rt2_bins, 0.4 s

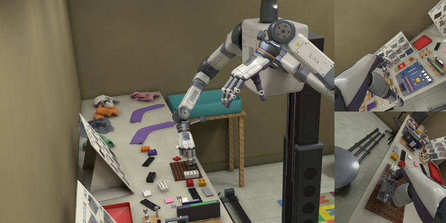R 358 -184 37, 0 0 -100, 3 100 0, 25, tips 16 28 124, 24 69 125, 6 68 124, -10 42 56, -22 42 51. L 310 451 537, 0 0 -100, -100 0 0, 96, tips 15 12 123, 21 -106 124, 4 -106 125, -13 -107 122, -28 -104 102. Base. Camera 715 1605 948, -14 -93 -34, -98 17 -7

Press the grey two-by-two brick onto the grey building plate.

0 127 128 125 128 128 128 226 128 129 127 128 127 128 128 128 128 128 129 128 128 128 128 128 128 128 128 128 128 0 128 128 128 128 128 128 128 128 128 128 128 128 128 128 128 128 128 128
